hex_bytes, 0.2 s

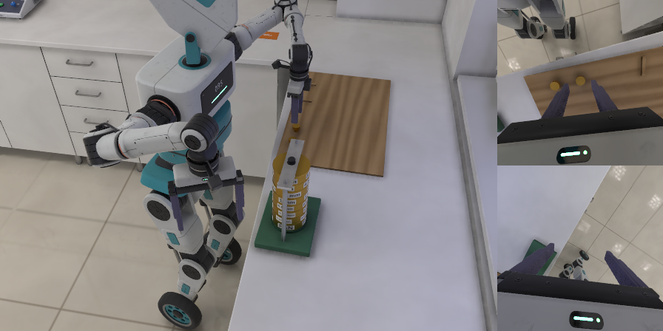R -112 912 806, 0 100 0, -98 0 -21, 128. L 148 1179 1544, 0 100 0, 30 0 95, 55. Base. Camera 1265, -2 68 73, 100 3 0

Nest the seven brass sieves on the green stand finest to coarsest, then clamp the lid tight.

8008008008008008000007FF7FF896800800800911800800800
